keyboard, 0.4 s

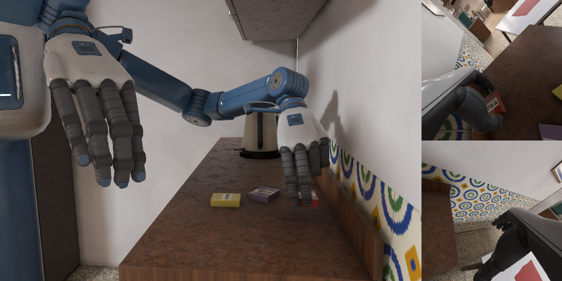R -155 110 515, 0 100 0, 60 0 -80, 136, tips 21 -15 175, 30 148 177, 6 149 178, -18 150 173, -40 147 146. L 199 249 777, 16 99 -4, 15 1 99, 70, tips 22 -21 176, 34 -112 178, 9 -113 178, -14 -58 81, -31 -59 73. Camera 310, 0 16 99, 100 2 0

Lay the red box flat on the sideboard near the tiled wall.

L> d24 f28 w25 x15 ring -1 -2 0 little 0 -1 -1
